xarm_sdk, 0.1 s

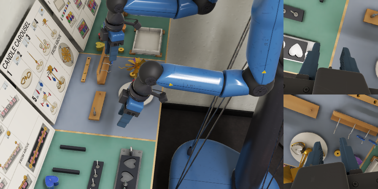R 528 -48 978, 12 4 -99, 52 -85 2, 34. L 436 246 952, 38 3 -92, 8 -100 0, 40. Base. Camera 296 1131 1954, 6 -71 -70, -99 -12 3
right.set_servo_cartesian([527.6, -48.0, 977.8, 178.6, -6.9, 31.5])
right.set_gripper_position(305)
left.set_servo_cartesian([436.0, 246.0, 952.1, 179.7, -22.4, 4.9])
left.set_gripper_position(361)
base.move(0.0, 0.0, 0.0)

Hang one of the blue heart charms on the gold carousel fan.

right.set_servo_cartesian([539.4, -99.1, 947.6, 179.7, -4.1, 16.4])
left.set_servo_cartesian([435.8, 245.8, 952.2, 179.8, -22.4, 4.9])
base.move(-0.2, 0.2, 0.0)
